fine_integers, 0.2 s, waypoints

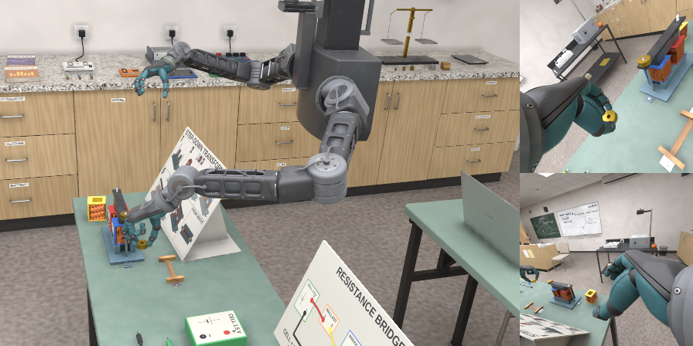R 542 -304 347, 6 72 -69, 95 17 25, 69, tips 15 5 124, 21 88 126, 4 89 125, -12 89 122. L 618 384 157, 3 0 -100, -96 29 -3, 22, tips 16 -28 124, 24 -66 125, 6 -64 126, -10 -43 56. Base. Camera 690 1808 1024, -23 -88 -42, -97 22 8
54247,-30383,34707,-15360,-20416,-9202,6862,1482,498,12418,2078,8846,12575,368,8873,12546,-1214,8881,12185,61818,38445,15699,-18573,25065,-287,2165,1557,-2822,12425,2367,-6558,12507,595,-6415,12555,-993,-4293,5575,0,0,0

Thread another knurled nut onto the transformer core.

54264,-30389,34734,-15359,-20416,-9204,6857,1484,491,12415,2079,8830,12576,369,8866,12548,-1210,8877,12188,62903,33139,17199,-19644,24225,-271,672,1638,-4478,11935,2252,-5784,12302,575,-5517,12229,-988,-4213,5623,2,9,0
